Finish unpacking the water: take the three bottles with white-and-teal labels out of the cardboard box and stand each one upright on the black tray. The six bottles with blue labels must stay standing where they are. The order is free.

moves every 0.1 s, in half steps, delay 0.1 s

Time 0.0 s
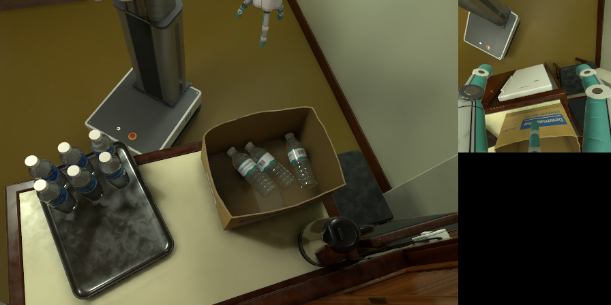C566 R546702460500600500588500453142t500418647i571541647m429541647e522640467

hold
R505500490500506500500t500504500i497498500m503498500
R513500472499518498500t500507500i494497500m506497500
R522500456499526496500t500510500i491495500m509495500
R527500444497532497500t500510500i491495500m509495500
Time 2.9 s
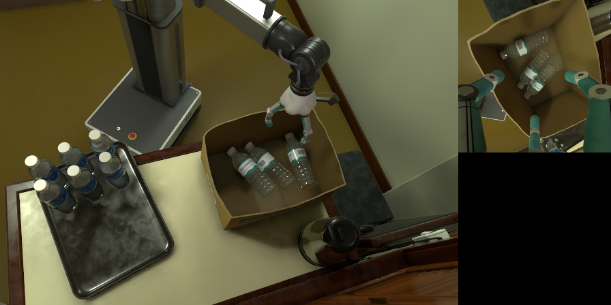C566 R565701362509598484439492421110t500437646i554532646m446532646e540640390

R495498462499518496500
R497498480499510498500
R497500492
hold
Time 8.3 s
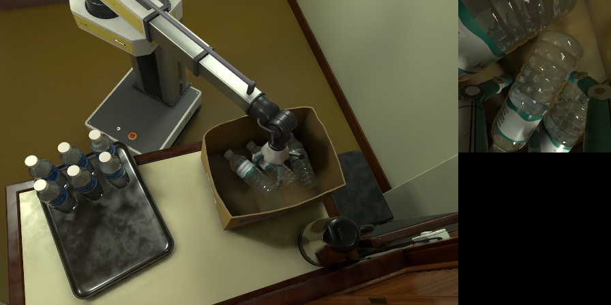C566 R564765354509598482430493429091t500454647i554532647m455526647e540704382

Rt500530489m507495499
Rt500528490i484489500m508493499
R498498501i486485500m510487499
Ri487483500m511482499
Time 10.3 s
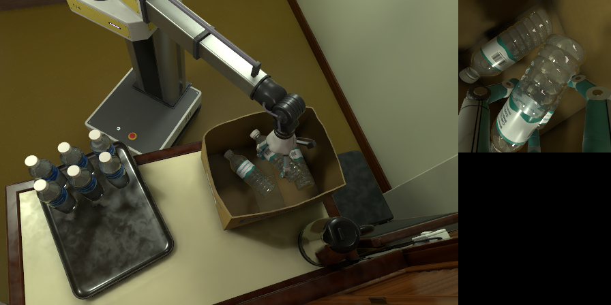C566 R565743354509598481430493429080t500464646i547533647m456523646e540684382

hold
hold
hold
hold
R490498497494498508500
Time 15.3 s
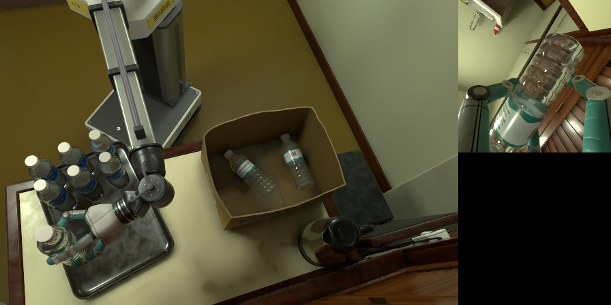C566 R425694273417520448554504416077t500463646i547533647m460520646e467682329

R498530501e500532500
R501538502e500538500
R501548502e500542500
R501556502e500544500
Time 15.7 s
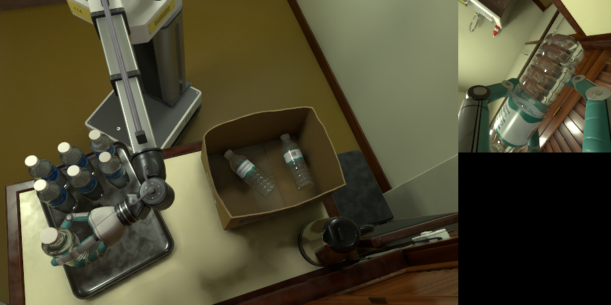C566 R425702273417520448554504416077t500463646i547533647m460520646e467688329

R500552500e499544498
R500550500e500544500
R501548502e500544500
R499550503e500544500
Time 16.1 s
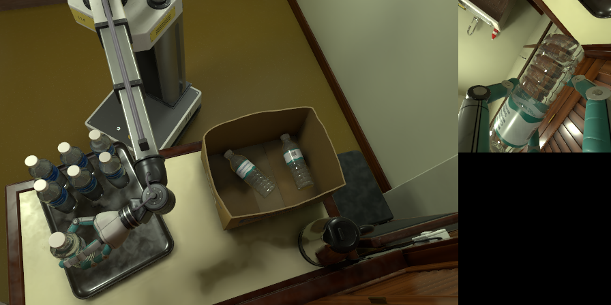C566 R425712273417522448554504416077t500463646i547533647m460520646e467698328

R499548503e500544500
R500548500e500544500
R500546500e500544500
R501546502e500544500
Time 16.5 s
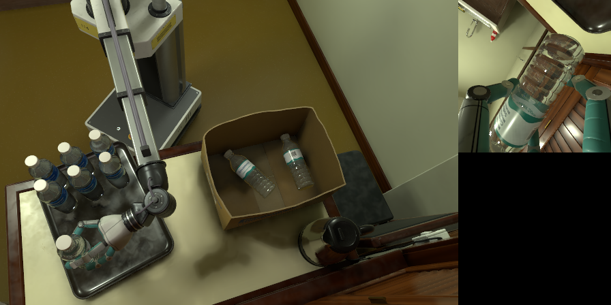C566 R425721273417522448554504416077t500463646i547533647m460520646e467708329

R501550502e500544500
R501548502e500544500
R500548500e500544500
R499548503e500544500
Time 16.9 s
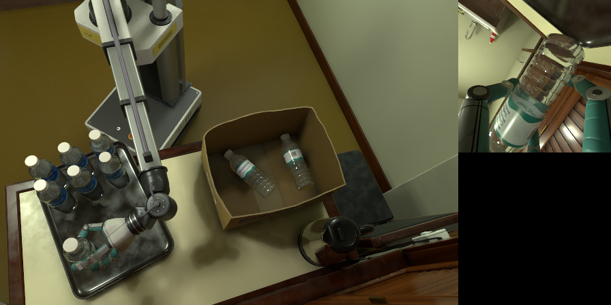C566 R425732273417521448554504416077t500463646i547533647m460520646e467718329

R499548503e500544500
R500548500e500544500
R500548500e499544498
R501546502e500544500
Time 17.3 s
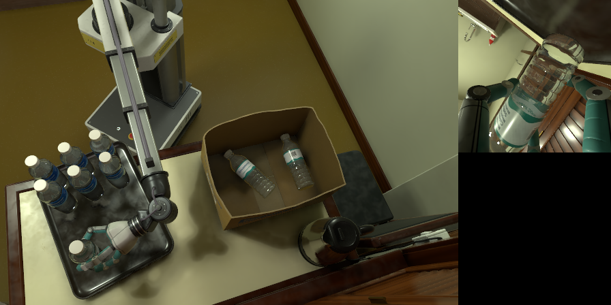C566 R425742273417522448554504416077t500463646i547533647m460520646e467728329

R501538502e501544502
R500530500e502536499
R500518500e500522500
hold
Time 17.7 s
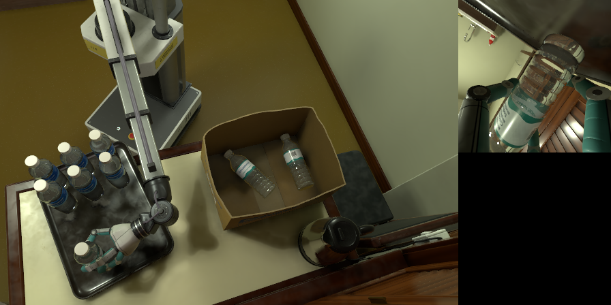C566 R425750273417520448554504416077t500463646i547533647m459520646e467737329

hold
hold
hold
Rt500480500i508505500m485509500
Rt500475500i511506499m483510499
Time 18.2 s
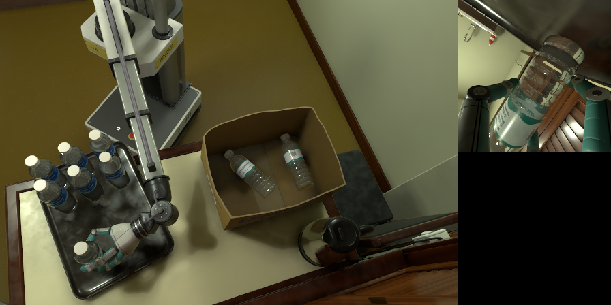C566 R425750273417520448554504416077t500463646i545534647m458520646e467738329

R500502500t500475500i513507499m483510499
R499500503t500478498i511505499m487509499
Rt500493499i507501500m493506500
Rt500501500i505500501m497504501
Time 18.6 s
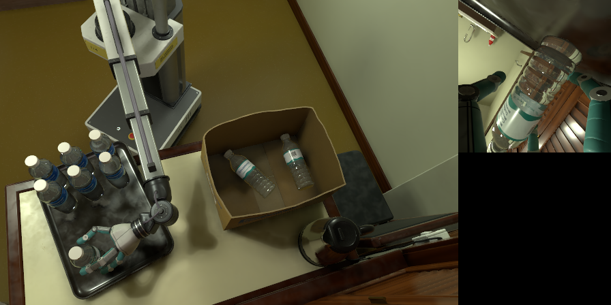C566 R425750273417520448554504416117t500437646i557540646m441530645e467738329

Ri506499500m498503501
R500500500t500504501m498503501
Ri503499500m497503501
Ri502499500m498503500
hold
Rm500501500
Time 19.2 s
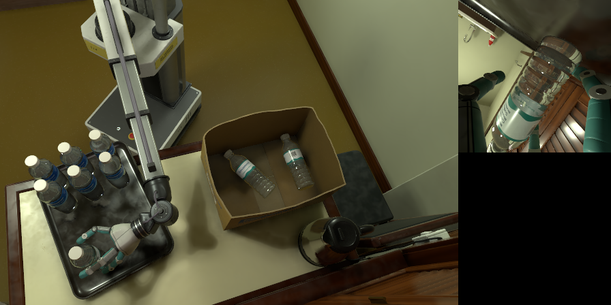C566 R425751273417520448554504416127t500438647i566539647m434538646e467738329

hold
R500494500t500501500
R500486500e500486500
R500474500e500476500
R500464500e500466500
R500456500e500460500
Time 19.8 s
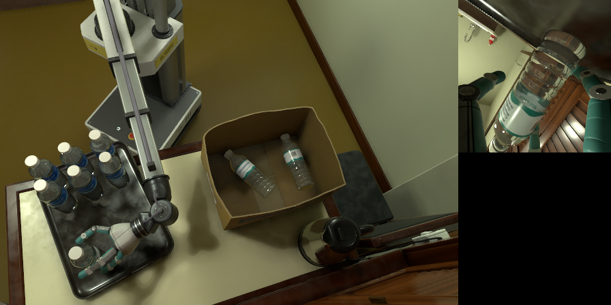C566 R425748273417520448554504416127t500439647i566539647m434538647e467735329

R500448500e500456500
R500444500e500456500
R500446500e500456500
R500448500e500456500
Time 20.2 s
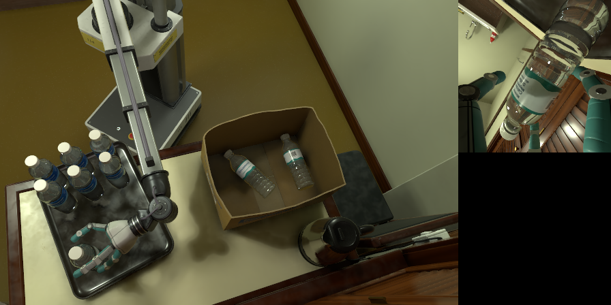C566 R425737273417519448553504416126t500439647i566539647m434538647e468726329

R500452500e500456500
R500450500e500456500
R498450501e500456500
R498450501e500456500
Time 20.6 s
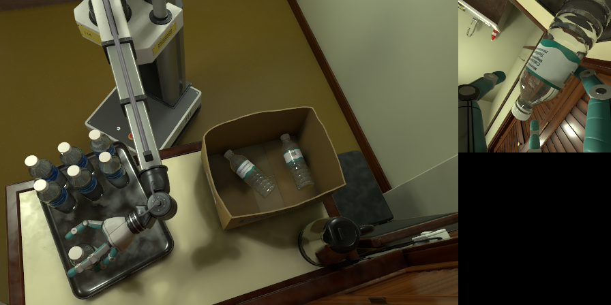C566 R425728273417519448553504416126t500439647i566539647m434538647e468716329

R500452500e500456500
R500452500e500456500
R500450500e500456500
R500450500e500456500
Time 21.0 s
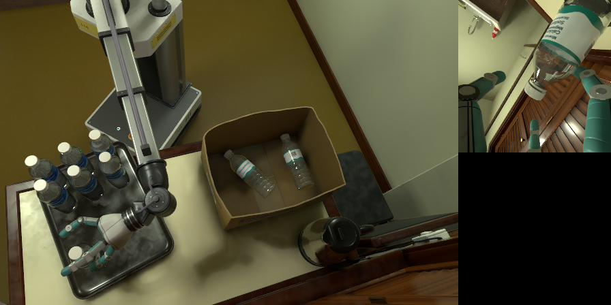C566 R425718273417519448553504416126t500439647i566539647m434538647e468706329

R500450500e500456500
R500452500e500456500
R500450500e500456500
R500452500e500456500
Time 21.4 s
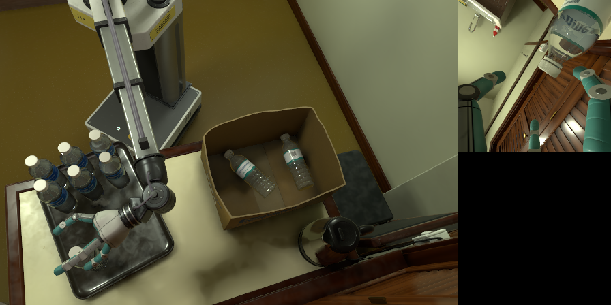C566 R425707273417519448553504416126t500439647i566539647m434538647e468696329

R500452500e500456500
R498454501e500456500
R498462501e498456501
R500472500e500468500
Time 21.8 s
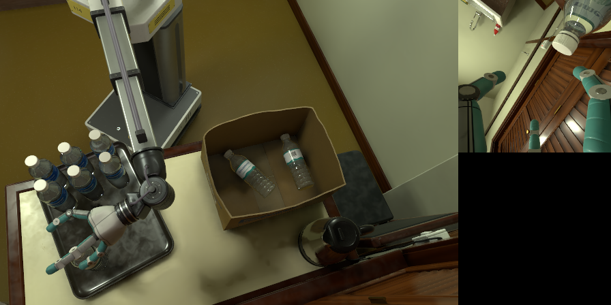C566 R425697273417519448553504416126t500439647i566539647m434538647e468686329

R500484500e500484500
hold
hold
R528498513495504498500t500493500i499499500m501499500
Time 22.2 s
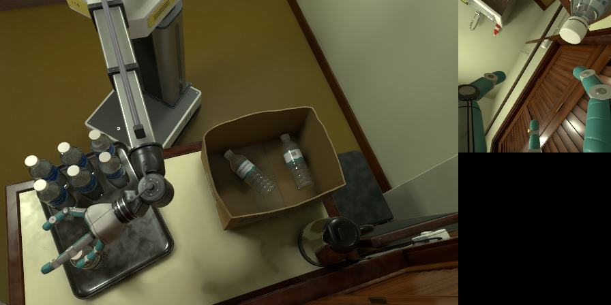C566 R425693273417520448554504416126t500439647i566539647m434538647e467681329

R559496528490510495500t500496500i496497500m504498500
R582496539485514495500i493496500m507496500
R590496544485514493500i491495500m509495500
R593498547485514493500i496498500m504498500
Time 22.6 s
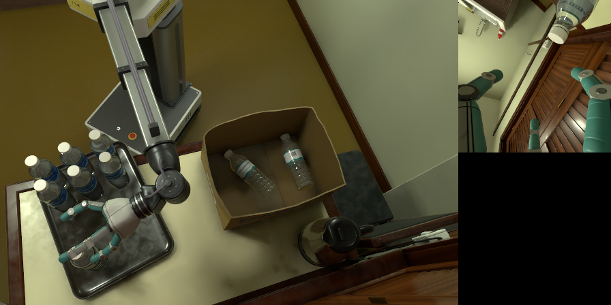C566 R434693277415519451550498413125t500435647i564537647m436537647e478681331

R593498547482514492500i496497500m504498500
R595500545482512492500i497498500m503498500
R593502545484512491500t500501500
R593506547483512489500i496498501m504497501
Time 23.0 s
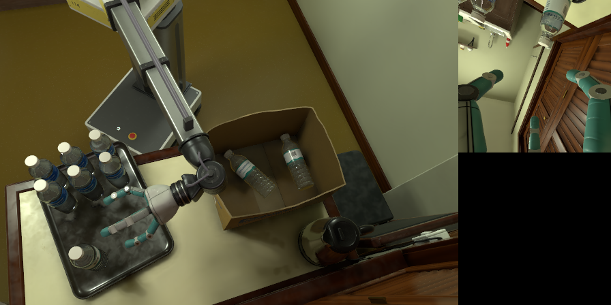C566 R456693289411519458539482410114t500435647i556532647m443533647e498681337

R593508547483510489500t500508501i488493501m512493501
R593510547485510488500t500499500i499500500m501500500
R592512548485510486500t500499500i503502499m497502499
R592514548485510486500
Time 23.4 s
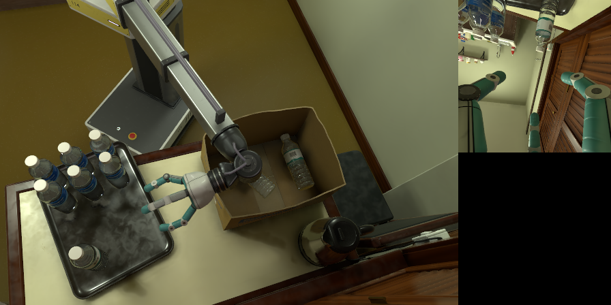C566 R477694300410521463530469410099t500440647i549528647m451528647e518681343

R590516549486508484500
R589522547486508484500
R589524547487508481500
R589528547488506479500
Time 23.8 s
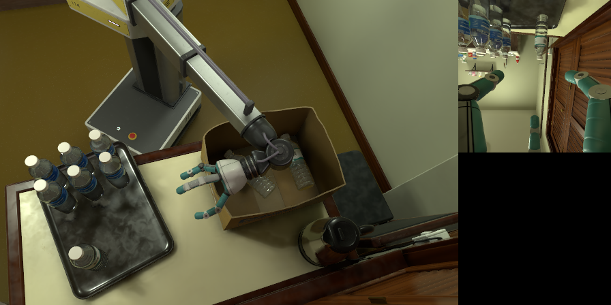C566 R497698311410528466520455413111t500436647i555532646m445532646e535681350

R585532548490506478500
R583538549491506474500
R581544547492506471500
R575550543493504469500
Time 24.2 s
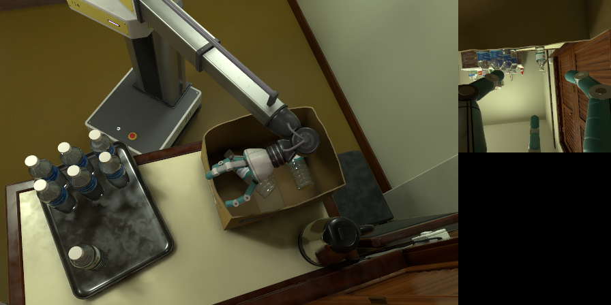C566 R516705321414540467507446416111t500436647i555532646m445532646e551681359

R568554541494504466500
R558556537497504463500
R548556532499504462500
R537552527500504464500
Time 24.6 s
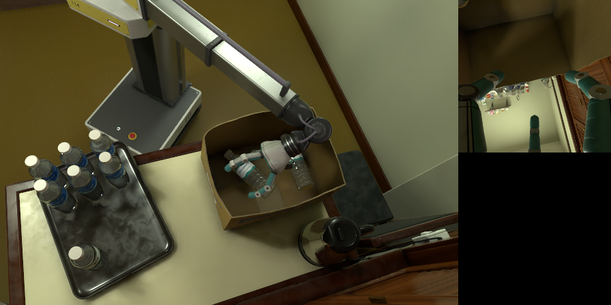C566 R530715329424556467493442419111t500436647i555532646m445532646e558681367

R530550525502504463500
R523548523502504463500
R518544521502506463500
R515540518502506463500
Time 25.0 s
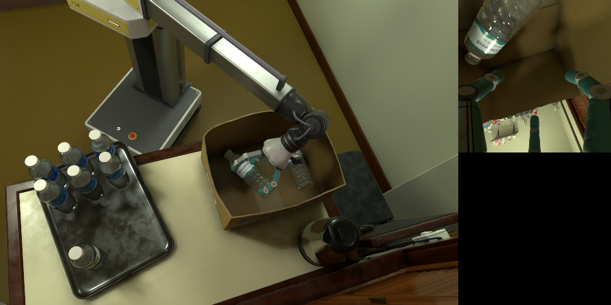C566 R539728336443577470473448419111t500436647i555532646m445532646e555681371

R512536517502506463500
R508530516502508463500
R505526515502508463500
R505522515502508463500
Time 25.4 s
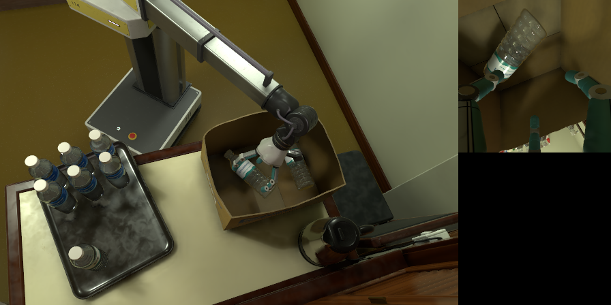C566 R543736340465590473455459421111t500436647i555532646m445532646e546681373

R503518514502508463500
R498512511502510465500
R496508512502510465500
R497504510500510470500
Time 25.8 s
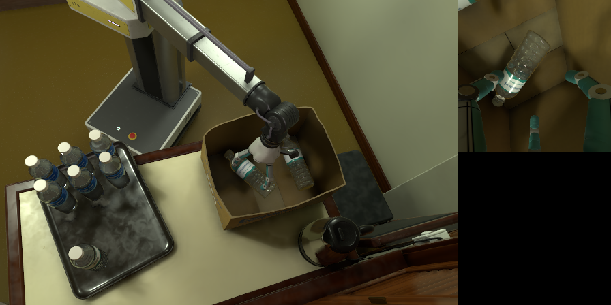C566 R544740343488596476441474424111t500436647i555532646m445532646e533681375

R496500506500508477500
R499500503500504487500
R498500501500502494500
hold
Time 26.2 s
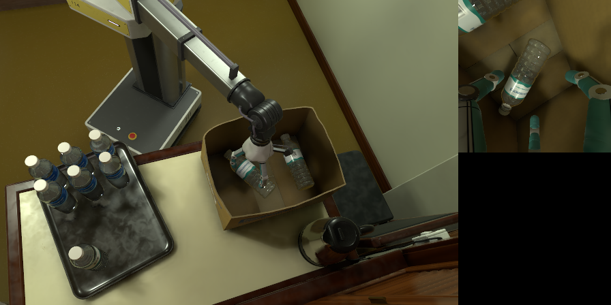C566 R544741345503597477433485427111t500436647i555532646m445532646e524681377

R498500501
hold
hold
R500504500
R500516500e500516500
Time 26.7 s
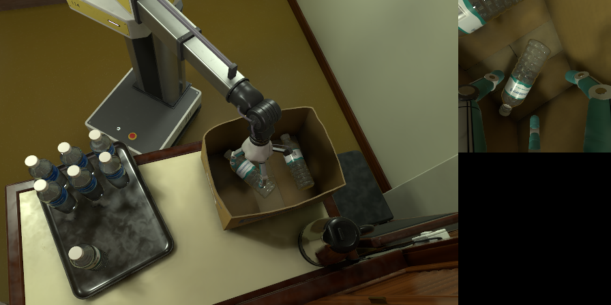C566 R544741345504597477432486428111t500436647i555532646m445532646e524681377

R500532500e500532500
R500546500e499542498
R500556500e501544496
R500556500e501544496
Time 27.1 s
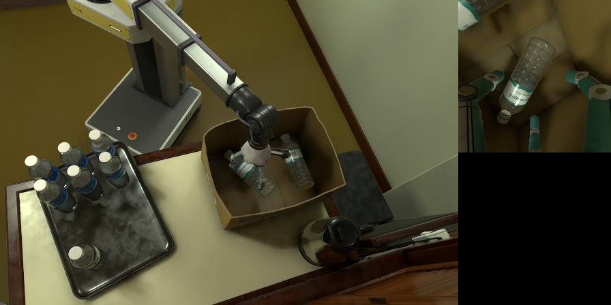C566 R544748345504597477433486427111t500436647i555532646m445532646e524687377

R500556500e499544498
R498556501e499544498
R498556501e499544498
R500550500e499544503
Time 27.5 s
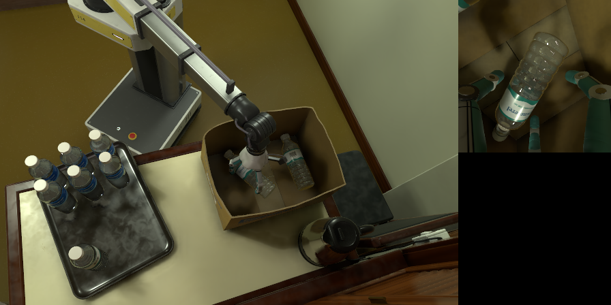C566 R544758345504598478433487427111t500436647i555532646m445532646e524697376

R500536500e498538505
R500518500e499520504
hold
hold
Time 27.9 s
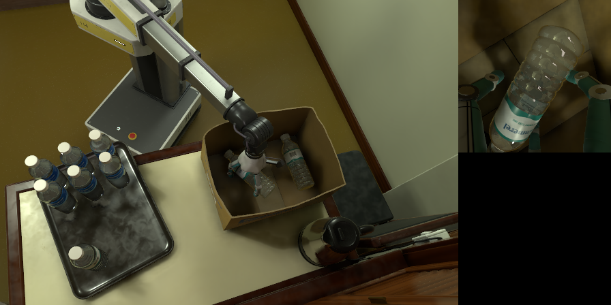C566 R544765345504597477433486428111t500436647i555532646m445532646e524705377

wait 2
Rt500515500i489493500m511493500
Rt500525500i486492500m514492500
Rt500516503
Rt500524497i501500500m507496500
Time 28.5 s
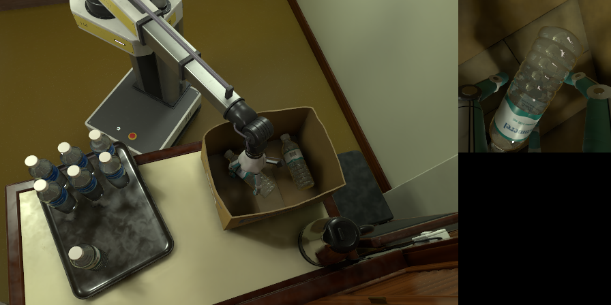C566 R544764345504597477433486428099t500444647i550529646m450529646e524705377

Rt500528492i493494500
Rt500529490i489490500
Ri487485499m503493500
Ri489480498m505487500
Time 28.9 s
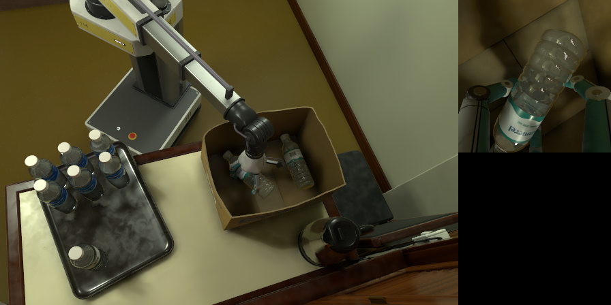C566 R544765344504597477433486428079t500463646i544531647m457529646e524705377

Ri490479498m507483500
Ri490479498m507480499
hold
hold
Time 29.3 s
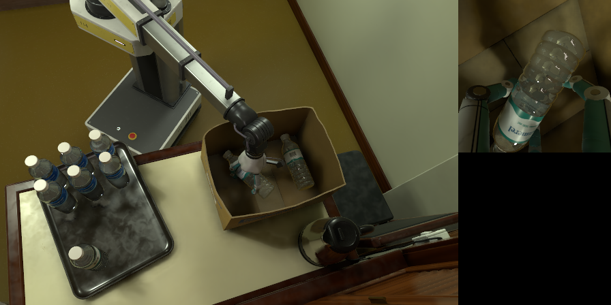C566 R544765344504597477433486428077t500462646i543529647m457525647e524705377

hold
hold
R499498503
hold
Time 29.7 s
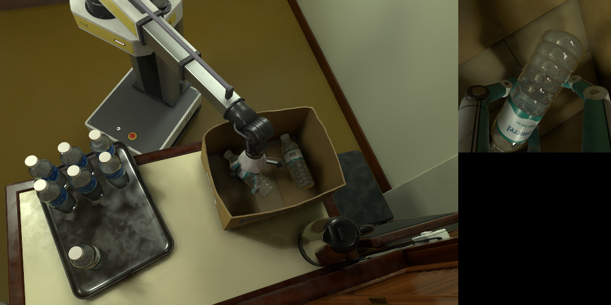C566 R544765344504597477433486428076t500461646i542529647m457523647e524705377

hold
hold
R498496501
R498486501e497488499
R498472501e498474501
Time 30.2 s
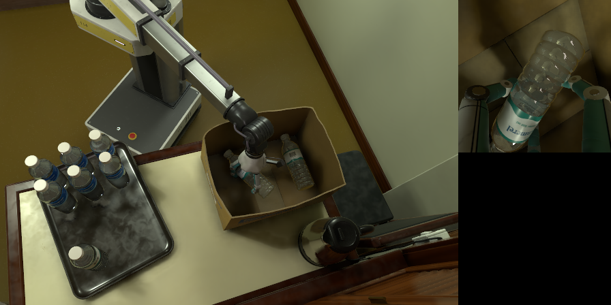C566 R544764345504597477433486428076t500461646i542528647m457523647e524704377

R499460503e498462501
R499446503e498458505
R501440502e496456508
R500440500e498456505
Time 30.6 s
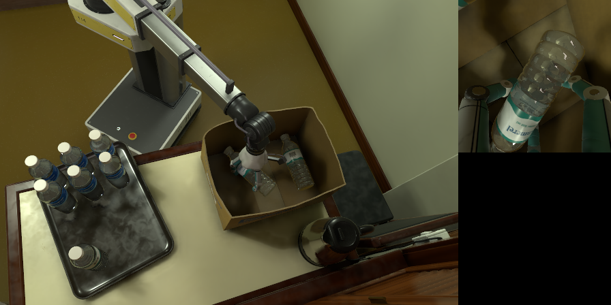C566 R544757345504597476433486428076t500461646i542528647m457523647e523697377

R500440500e499456503
R498440501e497456503
R499442503e498456501
R498442501e498456501
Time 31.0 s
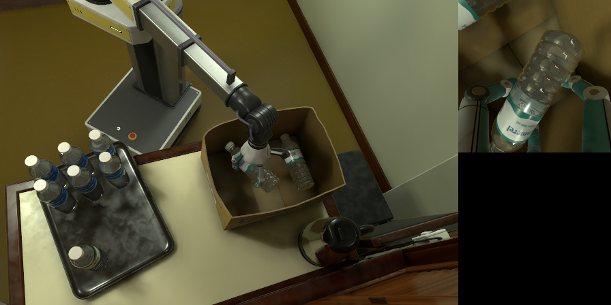C566 R544747345505597475432485428076t500461646i542528647m457523647e523687378

R500440500e498456501
R500442500e498456501
R499442503e498456501
R499448503e499456498
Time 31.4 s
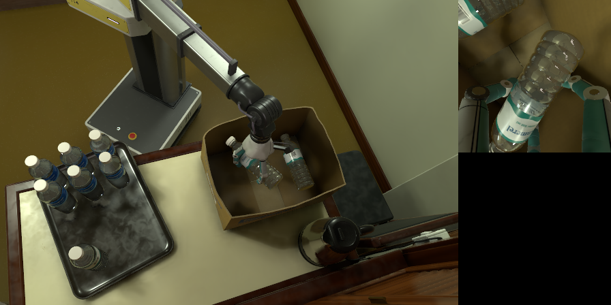C566 R544737345505597475432485428076t500461646i542528647m457523647e523677378

R498458501e501460496
R500476500
hold
hold
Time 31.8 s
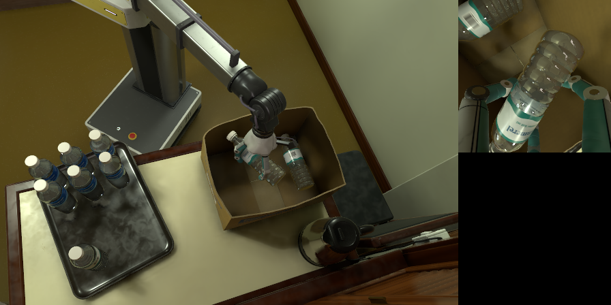C566 R544728345504597477433486428076t500461646i542528647m457523647e524669377

hold
hold
R495496498494496508500
R491492493489492517500
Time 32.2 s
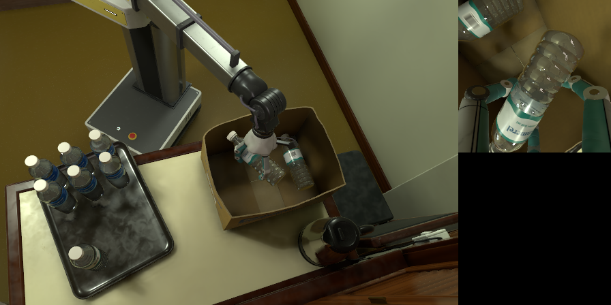C566 R544729345504597476433485427076t500461646i542528647m457523647e524669377

R487488488485490524500
R484486485484488527500
R481482483483488529500
R478476480481488530500
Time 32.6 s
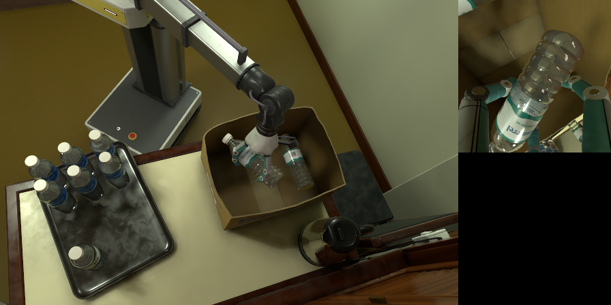C566 R541727342491594467442468425076t500461646i542528647m457523647e529669379

R477472478481488530500
R477470478483488529500
R475468477483488529500
R470464475484486531500
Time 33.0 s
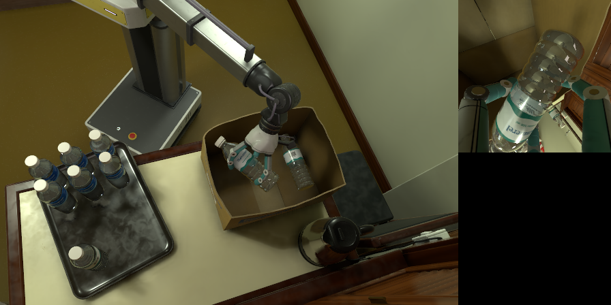C566 R535720336472583452461444427076t500461646i543528647m457522647e533669382

R467462474486486531500
R466460472486488531500
R464458470488488532500
R459458470489486534500
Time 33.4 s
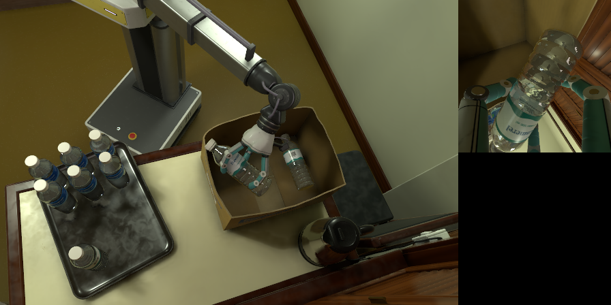C566 R528711329460569440483430431076t500460646i543527647m457522647e534669383

R455458469491486533500
R452458468493486532500
R450458467493488534500
R447458466495488534500
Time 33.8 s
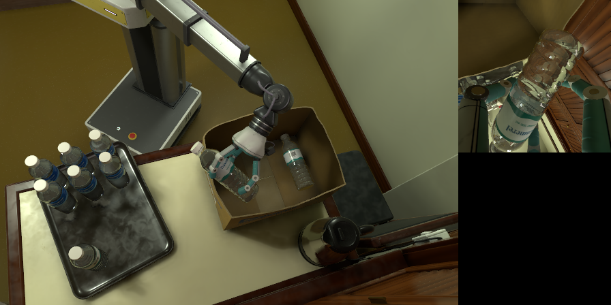C566 R517702321451554432509425435076t500460646i543527647m457522647e530669381

R442462463497488533500
R438462463500488534500
R436464464502488535500
R431468463504488535500
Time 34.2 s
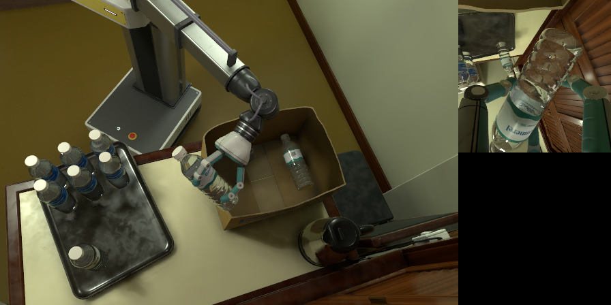C566 R505693313446540426533430437076t500460646i543527647m457522647e522669377

R429470462506488534500
R426472461508488533500
R424476461510490533500
R423478462510490533500
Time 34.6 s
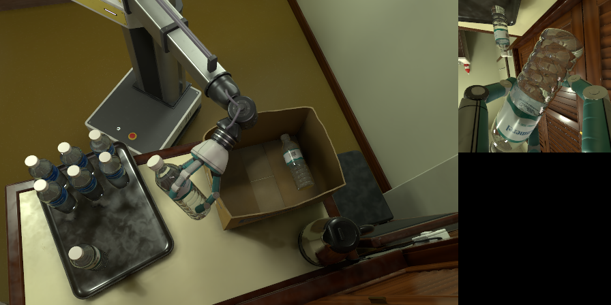C566 R489687304443530423555445438076t500460646i543527647m457522647e510669372

R421480463511488532500
R417484464514488533500
R414486463514490533500
R414488463513490531500
